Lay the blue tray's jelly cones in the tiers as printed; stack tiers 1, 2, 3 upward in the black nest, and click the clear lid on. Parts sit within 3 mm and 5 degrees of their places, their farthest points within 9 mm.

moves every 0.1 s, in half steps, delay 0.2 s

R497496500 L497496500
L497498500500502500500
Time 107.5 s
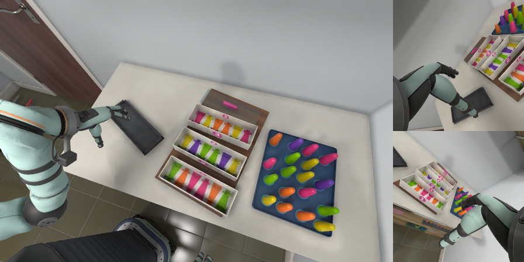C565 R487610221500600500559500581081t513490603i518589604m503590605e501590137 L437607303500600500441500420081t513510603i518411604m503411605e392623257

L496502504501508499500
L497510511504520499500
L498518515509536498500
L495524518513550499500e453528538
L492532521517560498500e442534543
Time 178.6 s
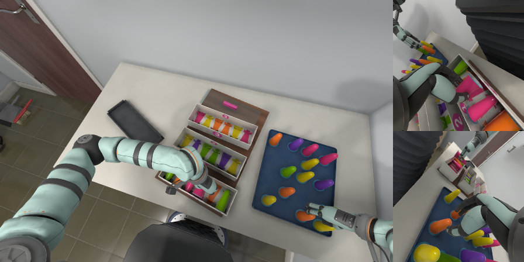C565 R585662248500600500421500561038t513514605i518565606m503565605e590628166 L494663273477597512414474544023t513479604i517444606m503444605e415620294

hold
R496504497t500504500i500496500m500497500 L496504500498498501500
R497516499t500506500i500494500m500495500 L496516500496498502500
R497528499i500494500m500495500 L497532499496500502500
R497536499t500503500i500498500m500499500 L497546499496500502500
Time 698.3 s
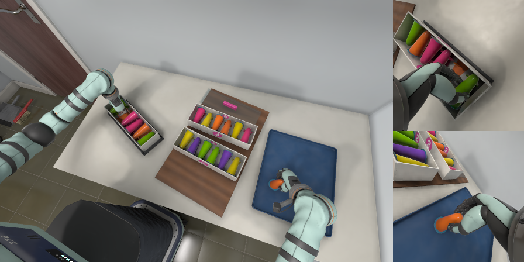C565 R565673277500600500512500599025t513521605i518558605m503559605e522635195 L396679369462581545447441561023t513479604i517445606m504443605e351639316

hold
hold
Lt498505500i500497500m500496500
Lt498508500i499497500
Lt498508499m500497499
Lt499505500i499497500m500497500
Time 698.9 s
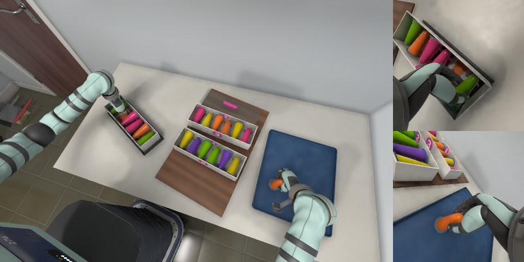C565 R565673277500600500512500599025t513521605i518558605m503559605e522635195 L397679369462581545447441561028t512483604i517443605m504441605e351639316

Lt499500500i501497500
L496496498t500497501i501496500
hold
hold
Lt500499500
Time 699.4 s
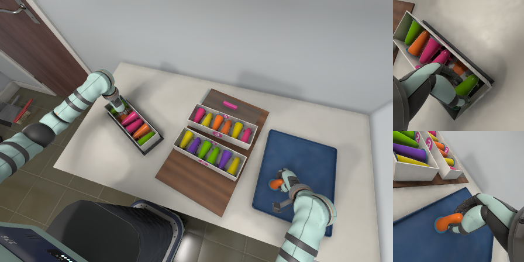C565 R565673277500600500512500599025t513521605i518558605m503559605e522635194 L396679369462581545447441561034t511485605i517438606m504438605e351639316

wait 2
Rt500506500i500495500m500495500
R497498499
Ri500495500m500495500
Rt500502500i500499500m500499500
Rt501507498i500497499m500499499
R499498498t501512497i500494498m500497499
Rt502513496i500492498
Rm500496499
hold
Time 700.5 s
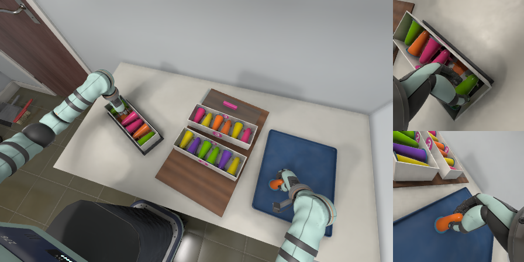C565 R565673277500600500512500599017t513525605i518555606m503555605e522635195 L396679369462581545447441561034t511484605i517438606m504438605e351639316

Rt500511496
Ri499493498
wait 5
R497488499 L501490494e508504497
R497476499 L505478490
R497458499 L510458486
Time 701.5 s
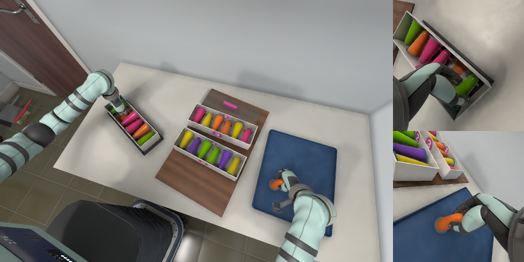C565 R565673277500600500512500599017t512525604i518555605m503555605e522634195 L396679369462581545447441561034t511484605i517438606m504438605e352640315

R494442499 L512442482501502497500
R488432503499500503500 L520438473501506494500
R477434512498500508500 L529442464502510492500
R459446524496500517500 L543458453503514486500
R443458534496500524500e506488534 L554474444503518482500
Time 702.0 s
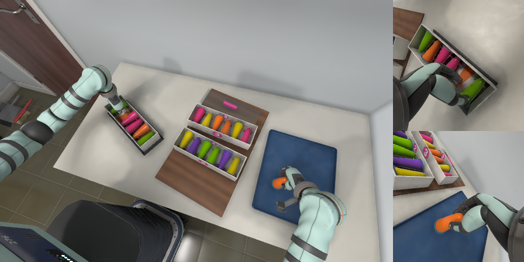C565 R564660278498600500512500599017t512525604i518555605m503555606e526627194 L402666363466581547447442562034t511484605i517438606m504438605e351636318

R430468543496500527500 L559482436501520480500
R420474549495500529500 L564488433503522479500e526530478
R416478551494500532500 L565490432503522479500e533536474
R418480550493500533500 L565490432503524479500e534534471
R417480549494500532500 L564490433505524478500e535530470
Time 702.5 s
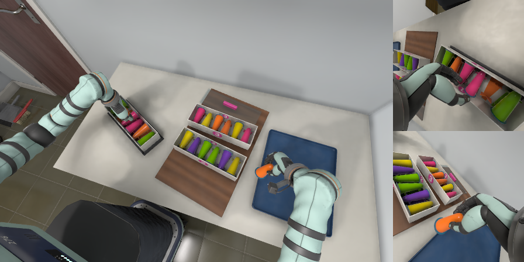C565 R546651289475597495511508599017t512525604i518555605m503555606e527625204 L419661347489583554450449569034t511484605i517438606m504438605e355642313

R415480550494500532500 L564490433505522478500e536530467
R414480551496500534500 L564490430503522479500e539530465
R415480550496500534500 L564490433503524479500e543528463
R418480550494500532500 L565490434503524479500e538524463
R418480550494500532500 L565490434505524478500e526510478
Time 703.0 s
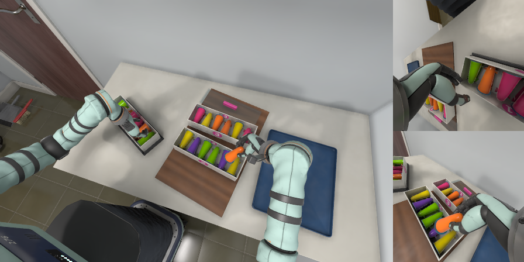C565 R522646303446584489507517598017t512525604i518555605m503555606e525625218 L438659329518580557456455578034t511484605i517438606m504438605e365650304

R415480550494500532500 L564490433505524478500e517500494
R417482549496500531500 L562490434503522479500e513492506
R424484544495500529500 L558492442503520479500e513490506
R436486537496500524500 L547492451503518482500e514490503
R454488525496500517500 L534494464501514487500e510492505
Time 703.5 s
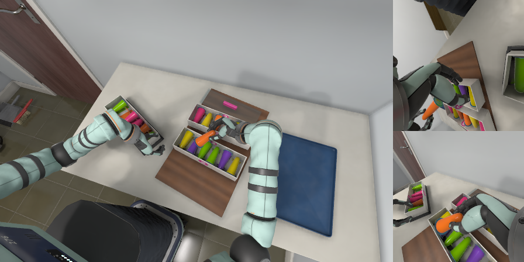C565 R499641317424563485500524597017t512525604i518555605m503555606e519627232 L458657311545572553465459585034t511484605i517438606m504438605e371650302

R471492514499502510500 L519496478500508493500e506492506
R485494507500502504500 L507496488501504497500e502496503
hold
hold
hold
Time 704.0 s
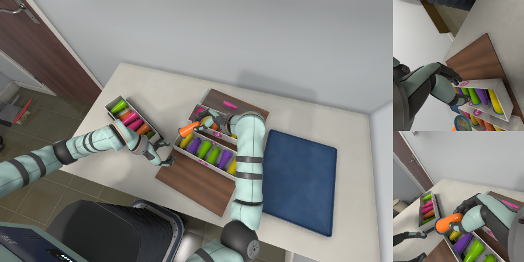C565 R490640322417554484498526597017t512525604i518555605m503555606e516628236 L465656304555567550470460587034t511484605i517438606m504438605e373649303

hold
hold
L498498501
hold
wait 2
R493498493499500498500 L499490498498498497500t502502500i500498500m500497500
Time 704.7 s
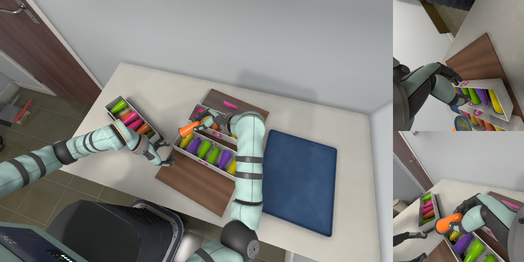C565 R490640322417554484498526597017t512525604i518555605m503555606e516629236 L465656304555567549470461587034t511484605i517438606m504438605e373649303

R488500484498502494500 L503482498494494494500
R481502470497504488500 L512468497488490493500e508484512
R473504458495504482500 L521456496485486488500e511474521
R471504455494504480500 L528456499482484488500e516478514
R472504456495506482500 L531466504482484488500e517482508
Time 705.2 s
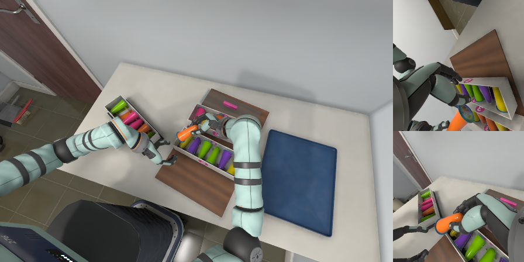C565 R487641316422561485503528596017t512525604i518555605m503555606e519629229 L468650304555568548462470587038t513486605i517436606m504435605e374645306

R478502469497504488500 L527480509489488490500e513486509
R485502481497502492500 L521496510494494494500e509490506
R492498491 L513502509e503490508
L506500506499498498500e498490508
Le498494504
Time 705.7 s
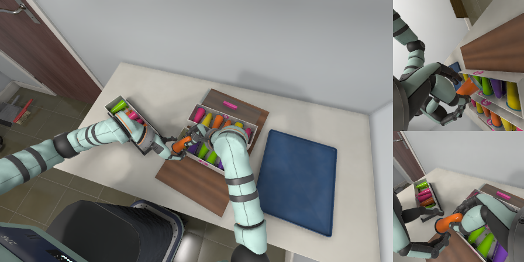C565 R483643309428568486509530595017t512525604i518555605m503555606e521629223 L476646306555569546452481586038t513486605i517436606m504435605e377641308

hold
hold
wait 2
L499498498t500494500i500506500m500505500
Lm500510500
L499498498t500494500i500506500m500505500
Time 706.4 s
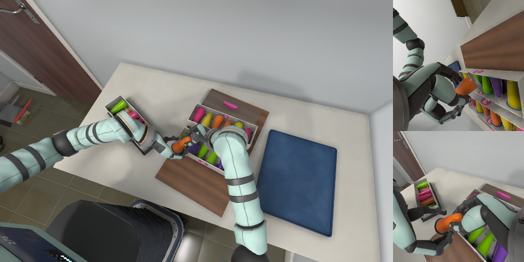C565 R483643309428568485509530595017t512525604i518555605m503555606e521629223 L476647306555569547451481585038t513486605i517436606m504435605e377641308

Lt500495500i500505500m500505500
Lt500499500i500502500m499500500
Lt500495499i500504499m500502500
Rt502508498i500495499m500497499 Lt501490497i500507498m500503499
Rt501503500i500498500m500499500 L497496499t501488497i500508498
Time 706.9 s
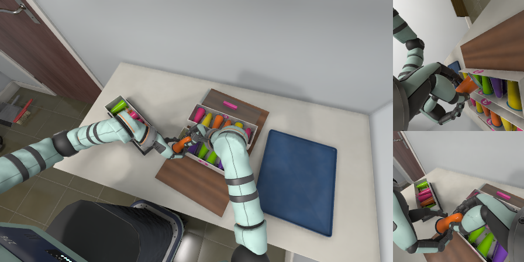C565 R483643309428568485509530595017t512525604i518555605m503555606e521629223 L476647306555569547451481585025t513480605i517442606m503443605e377641308

Rt500499500i500501500m500501500
Rt500499500i500501500m500501500 L497494499t501488497i500509498m500504499
Rt500498500i500502500m500502500
Rt500498500i500503500m500503500
R497494499t500494500i500506500m500506500
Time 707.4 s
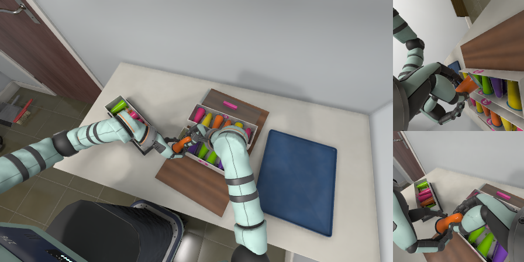C565 R483643309428568485509530595021t512523604i518556606m503556606e521629223 L476646306555569547451481585022t513478604i518444606m503444605e377640308

R502492499t501492500i500508500m500508500
R507488500 L497498499
R518476503 L494498502
R529468505499500498500i500501499m500501499 L485498507496500500500
R536468501500500496500t500499500 L470502519491496504500
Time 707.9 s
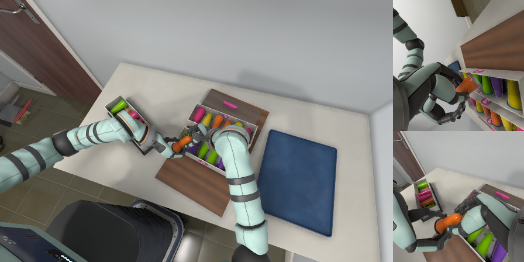C565 R484641309428568485509530595037t512516604i518565606m503565606e522627223 L476647306555569547451481585022t513478604i518444606m503444605e377641308

R536474493502500489500 L451506534488494508500
R532484484504500483500 L433508548483494511500
R531494475505500478500 L422512557478492514500
R527504468504502473500 L416514561476490515500e440492522
R524510463505502471500 L413514565475490516500e441490519
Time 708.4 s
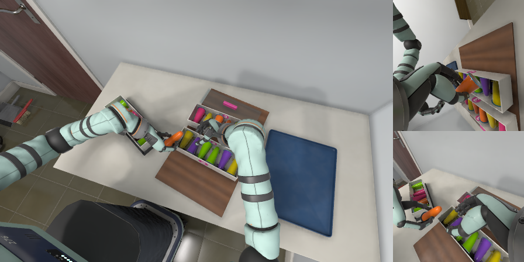C565 R495635308435575487512527595038t512514604i518565605m503565605e526621220 L464649315549578540449488585022t513478604i518444606m503444605e365639314

R524512463505500471500 L412514566475490516500e443484518
R524512463505500471500 L412514566475490516500e446480516
R522512464505500471500 L412514566475490516500
R522514464505502471500 L413514565475490516500
R524514463505502471500e502504463 L413514565476490515500
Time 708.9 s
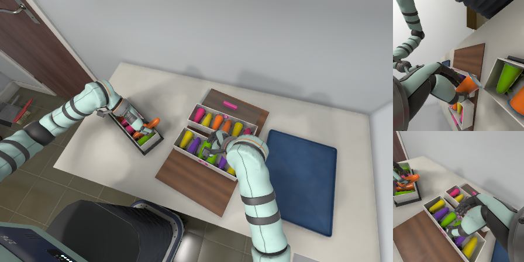C565 R503640298458590492519518596038t512514604i518565605m503565605e528619209 L440654332533591524442500581022t513478604i518444606m503444605e349635318

R524512463505500471500 L413516565476490515500
R524514463505500471500 L413516565475490516500
R524514463505502471500 L415514564476490515500
R522514467504502473500 L424512559479492516500
R518510472503500479500 L434512549483492514500
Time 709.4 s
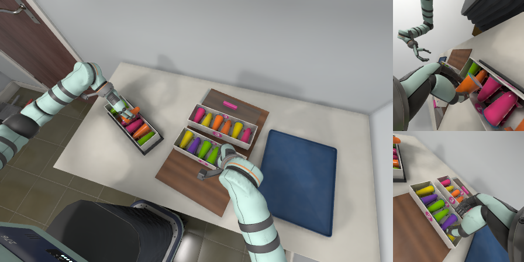C565 R511644289485599497524506597038t512514604i518565605m503565605e529619196 L416659350518598503434510574022t513478604i518444606m503444605e340628321

R512506478502500484500 L452508536488494510500
R506502487502500492500 L470502519493498507500
R503500493 L485500507
R501500497499500498500 L496498500
R499498498 L499498498
